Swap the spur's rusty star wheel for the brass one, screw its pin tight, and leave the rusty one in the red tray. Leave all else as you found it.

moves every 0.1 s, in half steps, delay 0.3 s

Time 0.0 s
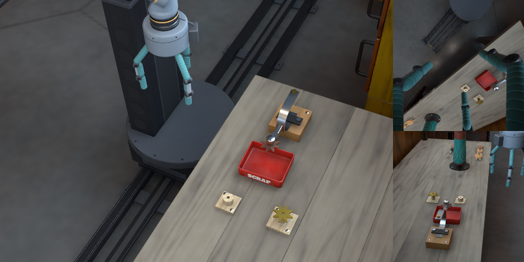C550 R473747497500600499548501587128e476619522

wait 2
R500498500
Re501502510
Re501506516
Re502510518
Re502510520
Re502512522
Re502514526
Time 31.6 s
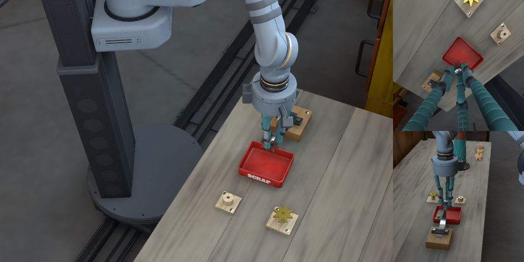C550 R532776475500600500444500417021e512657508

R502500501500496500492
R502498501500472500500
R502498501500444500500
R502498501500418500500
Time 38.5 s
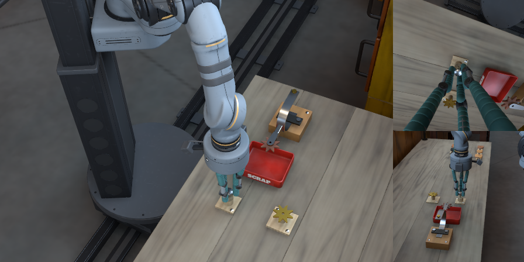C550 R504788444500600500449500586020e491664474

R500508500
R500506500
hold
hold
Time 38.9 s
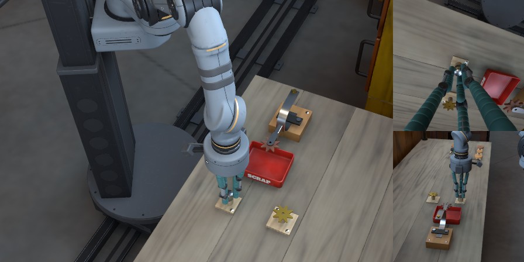C550 R504790444501600500449501586020e491665473

hold
R500500500500500500514
hold
hold
hold
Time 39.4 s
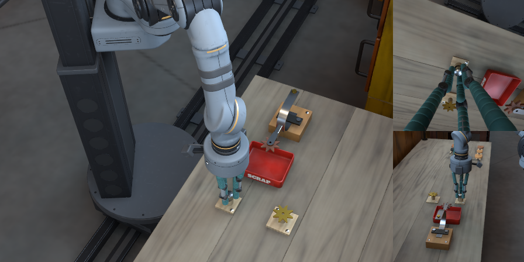C550 R504790444501600500449501586021e492666472

hold
hold
R500492500
R500476500
R506458507500500500523
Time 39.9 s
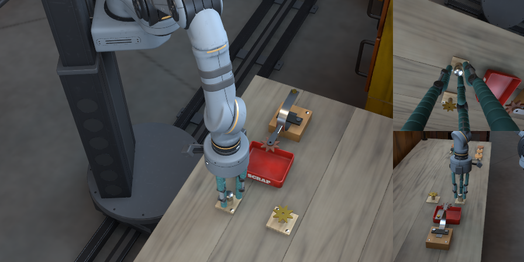C550 R504790444501600500449501586034e492666472

R518442519
R534440537
R552454556501500503500
R564466568
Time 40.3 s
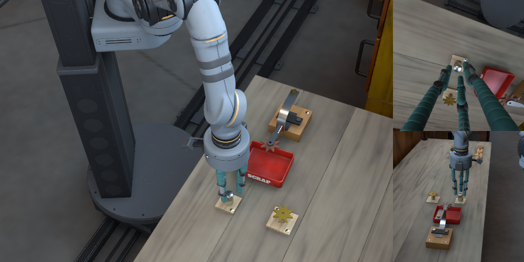C550 R504784445501600499450501586037e491662475

R569474572
R565480570
R559486565
R551496553
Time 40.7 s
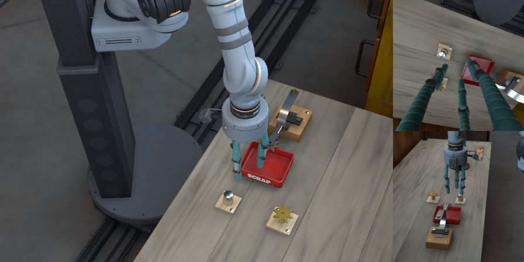C550 R516774458500600499450500586057e497654487

R539510541
R526516526
R512516512
R503512503
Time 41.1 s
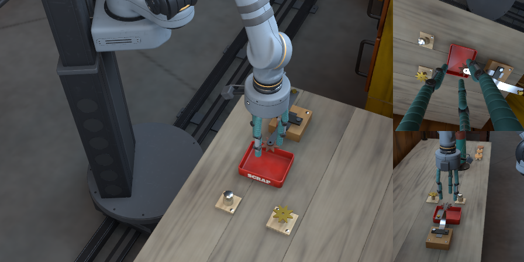C550 R529772471500600499450500586057e505651498

hold
hold
hold
hold
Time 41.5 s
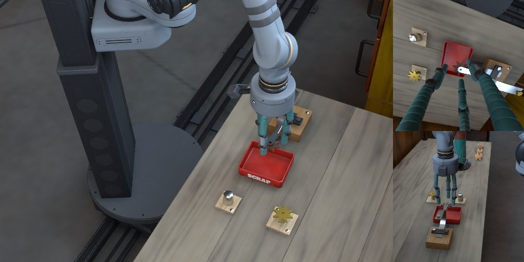C550 R531775473500600500450500586057e509652499

hold
R501506498
R501512498
R500516500
R500516500
R500512500
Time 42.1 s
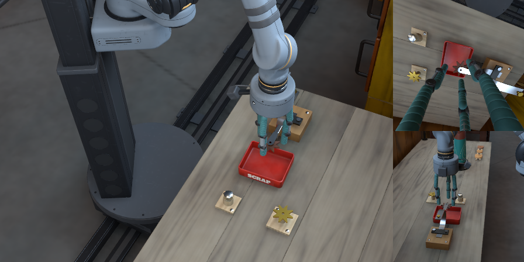C550 R531776473500600500450500586057e509653498

R500508500
R500504500
hold
hold
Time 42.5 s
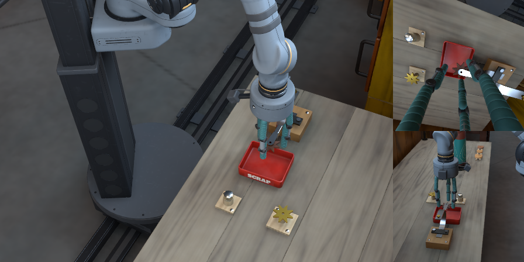C550 R531779473500600500450500586057e510655497

R500500500500498500478
hold
R500500500500500500500
hold
hold
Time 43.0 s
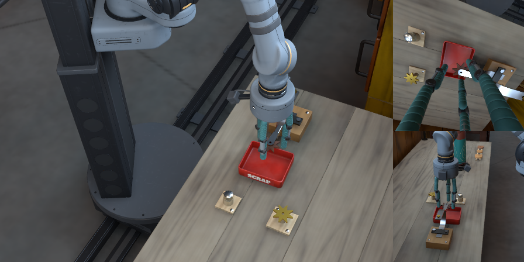C550 R531779473500600500449500586056e511655496

hold
hold
hold
R500500500500500500492
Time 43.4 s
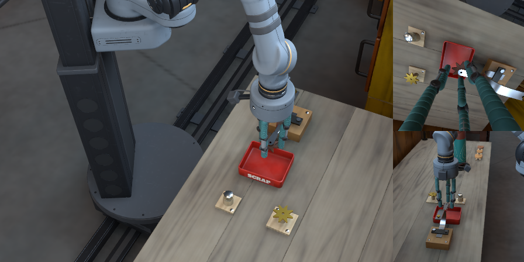C550 R531779473500600500449500586042e511655496

hold
hold
hold
hold
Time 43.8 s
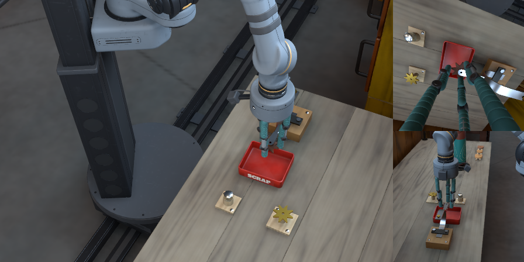C550 R531779473500600500449500586039e511655496

R500500500500500500504
hold
hold
R496500494
R491500485
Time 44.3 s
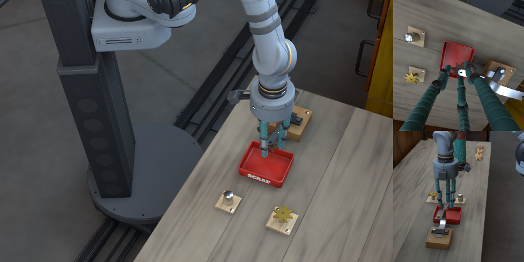C550 R531779473500600500449500586039e511655496

R487500479
R485498474
R484498471
R484500471
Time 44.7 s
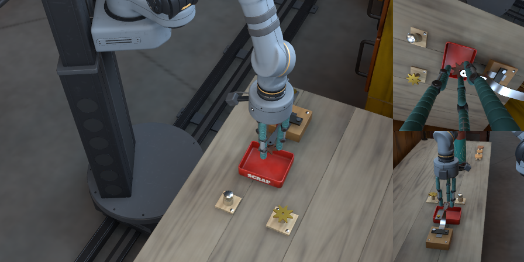C550 R530779471500600500449500586039e510655495

R486502477
R489506484
R495512491
R500518496
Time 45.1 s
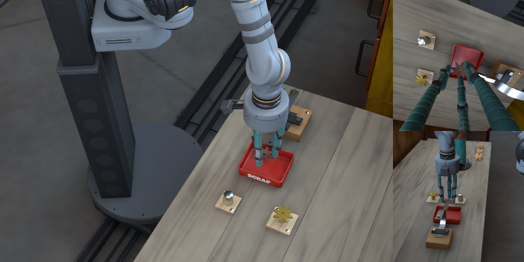C550 R526779465500600500449500586039e507656492

R503520503
R504520511
R508516517
R513512521
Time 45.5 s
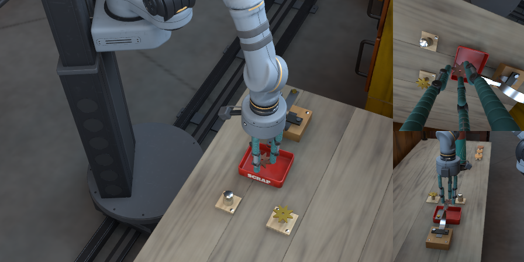C550 R525782463500600500449500586039e507658489

R514510523
R514510523
R509510519
R506510511
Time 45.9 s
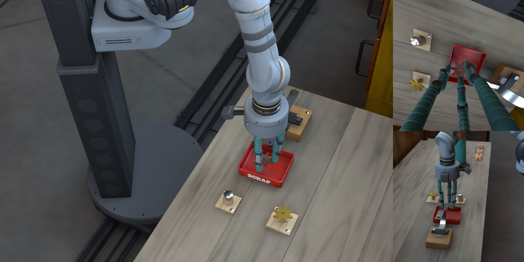C550 R528786468500600500449500586039e510660490

R504510506
R501508503
hold
R500500500
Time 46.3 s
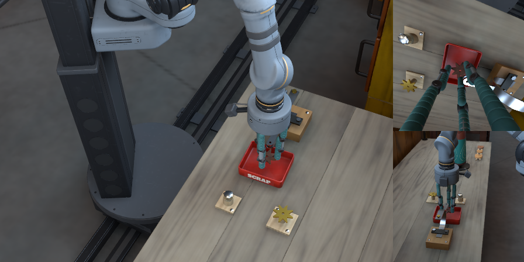C550 R529788471500600500449500586039e512661491

R500500500
hold
R500502500
R500510500
R500522500
R500528500
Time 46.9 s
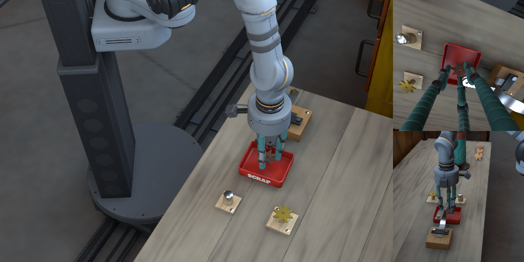C550 R530789471500600500449500586039e513662491

R500526500
R500520500
R501514498500500500510
R500508500
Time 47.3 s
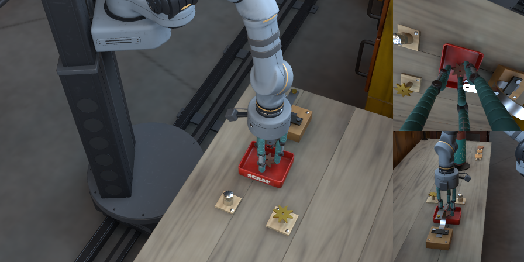C550 R530793471500600500449500586039e515665489

hold
hold
hold
hold
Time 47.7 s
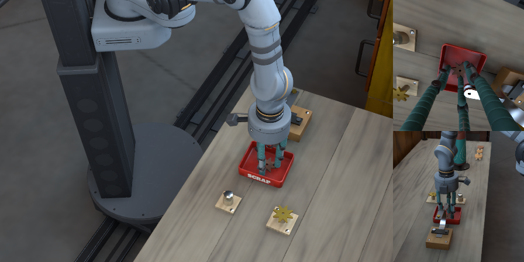C550 R530796471500600500449500586043e516667488

R500484500
R500466500500500500509
R499446497
R499434488
R492444459500500500500
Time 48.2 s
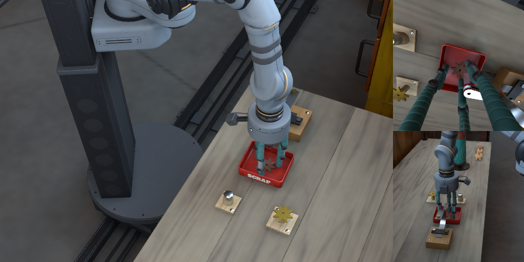C550 R530795471500600500449500586049e515666488

R488464427
R493484407
R503496403
R516502404
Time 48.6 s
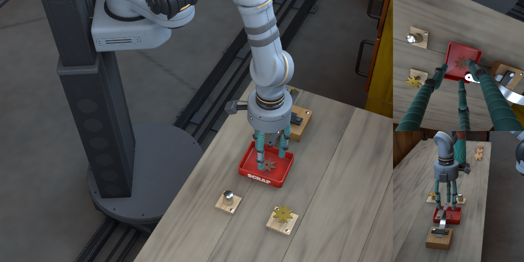C550 R529782467500600500449500586058e510658491

R523504407
R524506415
R524510425
R519514443
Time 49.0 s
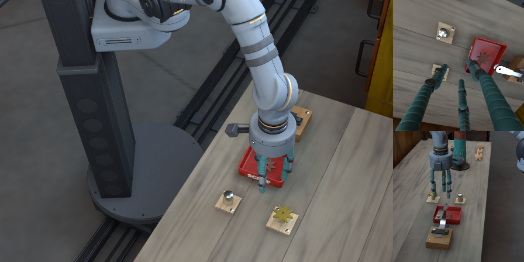C550 R530780444499600501449499586058e506668479

R514516458
R509514475
R505512489
R502506496499500497500
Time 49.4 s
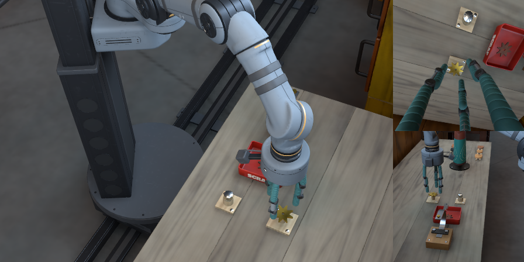C550 R533783431499600501449499586058e507678473

hold
hold
hold
R502500501
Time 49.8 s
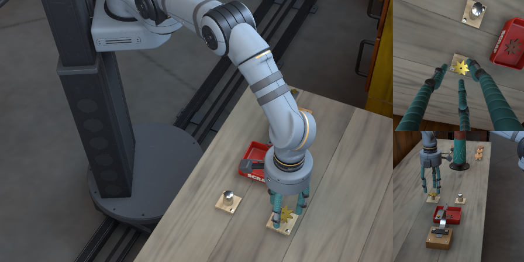C550 R535785428500600500449500586058e507683472

hold
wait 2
R499508502
R499516502
R499520502
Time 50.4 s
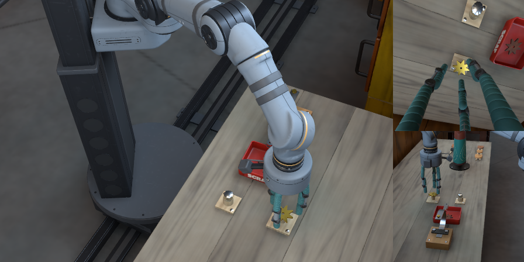C550 R535785428500600500449500586058e507683472

R497520501
R498516499
R500512500
hold
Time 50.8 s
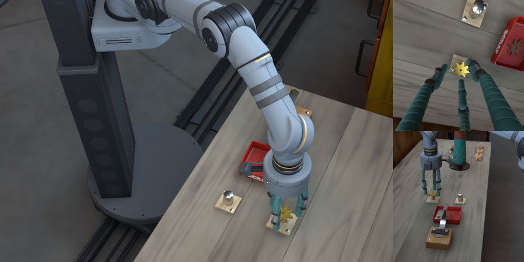C550 R534788428500600500449500586058e507684471

R500502500
hold
R500500500500500500474
hold
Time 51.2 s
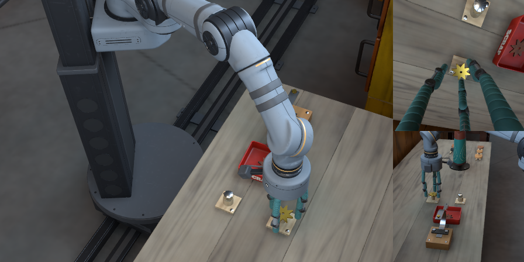C550 R534790428500600500449500586058e507686471

hold
hold
hold
hold
hold
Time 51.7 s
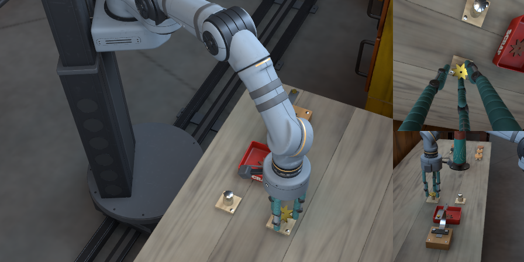C550 R534790428500600500449500586042e507686471

hold
R500500500500500500490
hold
hold
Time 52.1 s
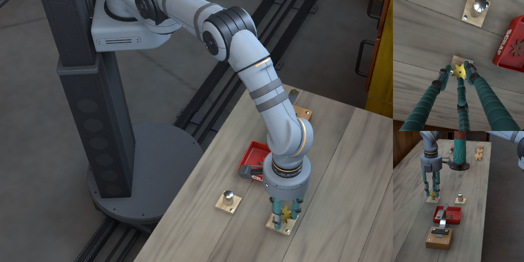C550 R534790428500600500449500586039e507686471

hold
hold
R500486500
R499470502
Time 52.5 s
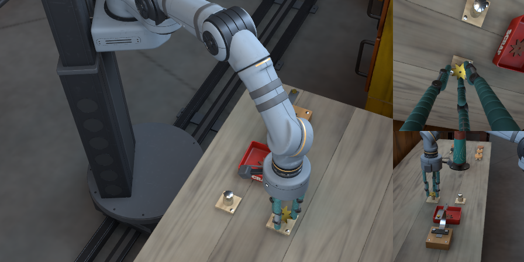C550 R534790428500600500449500586039e507686471

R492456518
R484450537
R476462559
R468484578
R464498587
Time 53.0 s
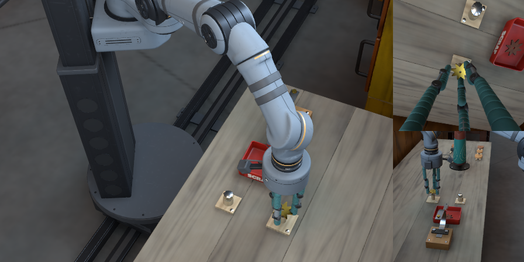C550 R533784431501600500449501586040e506676474

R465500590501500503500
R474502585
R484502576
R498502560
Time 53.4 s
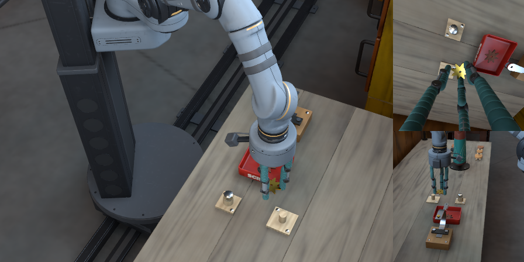C550 R528780445501600499449501586040e504664481

R508500543
R511500529
R510500517
R505500509
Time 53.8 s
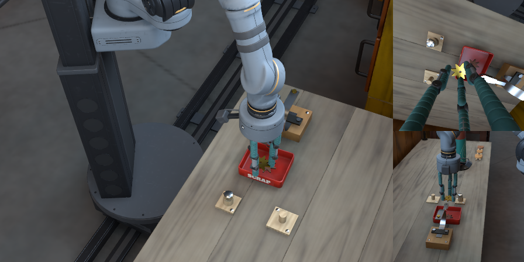C550 R524780461501600499449501586039e505657489

hold
hold
hold
R501500503
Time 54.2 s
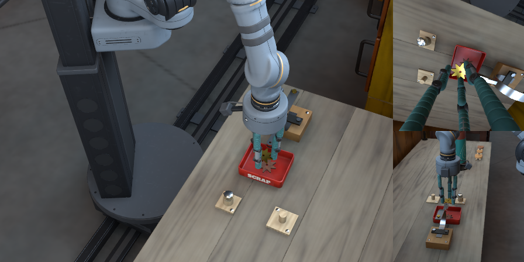C550 R526780465500600500449500586039e507657491

R504500506503500499500
R505502509
R505502509
R507500510
R500500500
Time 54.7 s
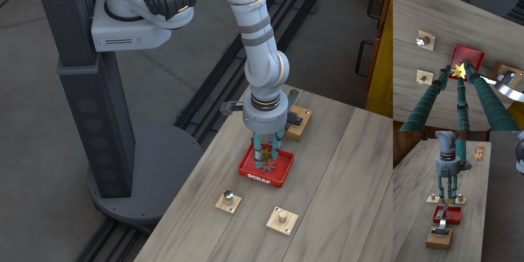C550 R527780466501600501449500586039e507657491

hold
hold
hold
hold
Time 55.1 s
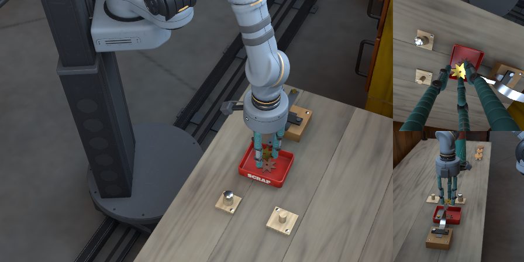C550 R527781466500600501449500586039e508657491

hold
R501500498
hold
R499500497
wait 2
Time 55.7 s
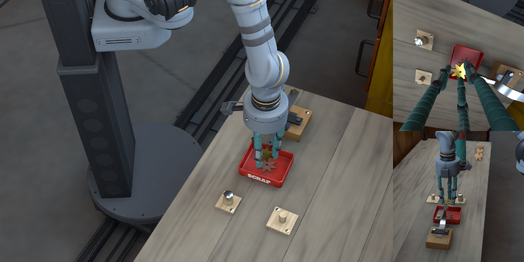C550 R527781466501600501449500586039e507657491

hold
R501500503
R504500506
R505500509
R500500500
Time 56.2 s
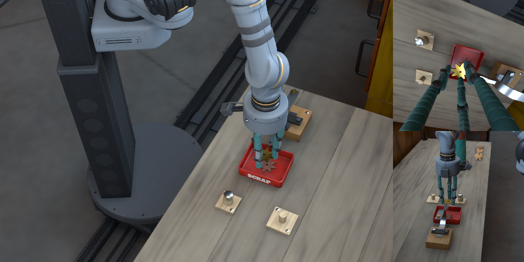C550 R527781466501600501449500586039e507657491

hold
hold
hold
hold
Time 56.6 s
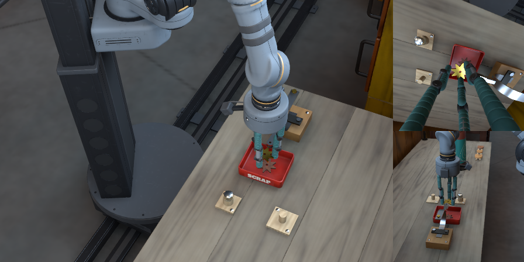C550 R527781466501600501449500586039e508657491

hold
hold
R500498500
R499496497
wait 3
